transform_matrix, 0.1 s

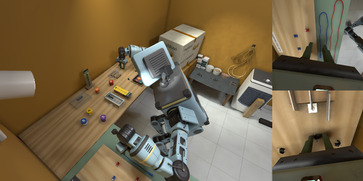R 487 -568 819, 1 1 -100, 89 -46 0, 34. L 431 421 962, 1 0 -100, -79 -61 0, 34. Base. Camera 412 768 1827, -5 -70 -72, -100 4 3
right matrix: 0.457 0.889 0.005 0.487 0.889 -0.457 0.008 -0.568 0.009 0.001 -1.000 0.819; gripper: 0.034
left matrix: 0.611 -0.792 0.005 0.431 -0.792 -0.611 -0.001 0.421 0.004 -0.004 -1.000 0.962; gripper: 0.034
base: 0.000 0.000 0.000

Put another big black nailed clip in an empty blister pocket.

right gripper: 0.019
